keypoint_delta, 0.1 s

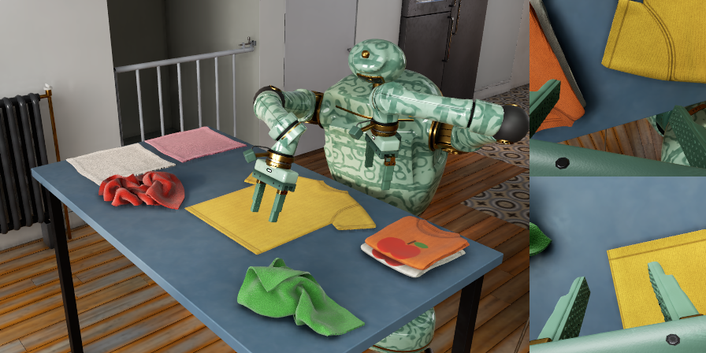R 2 651 1283, -27 94 -22, -64 -1 76, 60. L 296 596 1399, -3 99 11, -20 -11 97, 110. Base. Camera 1553, 0 40 92, 100 0 0

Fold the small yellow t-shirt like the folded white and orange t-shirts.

R500500499 L494503504499514478511489479 B500500500
